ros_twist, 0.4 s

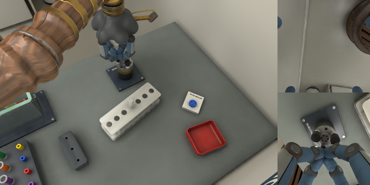R 602 -125 124, 0 0 -100, -55 -84 0, 3, tips 0 -11 175, 12 1 176, -1 12 175, -13 -1 176. L 467 357 109, 0 0 -100, 0 -100 0, 195, tips 0 110 179, 110 0 179, 0 -110 179, -110 0 179. Base. Camera 688 -595 688, -1 50 -86, 100 6 2

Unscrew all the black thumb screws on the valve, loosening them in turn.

right_twist: {linear: {x: -0.002, y: 0.000, z: 0.020}, angular: {x: -0.02, y: -0.01, z: -1.30}}
right_gripper: {position: 0.022}
right_thumb: {thumb_x: 0.000, thumb_y: -0.036, thumb_z: 0.013}
right_index: {index_x: 0.050, index_y: 0.000, index_z: 0.021}
right_middle: {middle_x: -0.002, middle_y: 0.045, middle_z: 0.020}
right_ring: {ring_x: -0.045, ring_y: -0.001, ring_z: 0.020}
left_twist: {linear: {x: 0.000, y: 0.000, z: 0.000}, angular: {x: 0.00, y: 0.00, z: 0.00}}
left_gripper: {position: 0.195}
left_thumb: {thumb_x: 0.000, thumb_y: 0.000, thumb_z: 0.000}
left_index: {index_x: 0.000, index_y: 0.000, index_z: 0.000}
left_middle: {middle_x: 0.000, middle_y: 0.000, middle_z: 0.000}
left_ring: {ring_x: 0.000, ring_y: 0.000, ring_z: 0.000}
cmd_vel: {linear: {x: 0.000, y: 0.000}, angular: {z: 0.000}}
